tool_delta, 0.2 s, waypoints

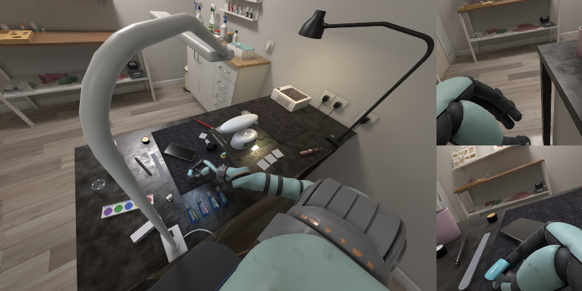R -52 523 309, -87 42 -28, -30 0 95, 0, tips 12 31 105, 14 47 106, 5 37 59. L -457 460 -25, 37 82 44, 76 0 -64, 17, tips 13 -24 104, 20 -54 105, 6 -54 106. Base. Head -40 41. Camera 577, 8 74 67, 99 -11 0

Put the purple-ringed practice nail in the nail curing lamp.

R479519430468501513500t502504499i500497499m500500500 L500500500501500500501t500500500m500499499 B500500500 E501500
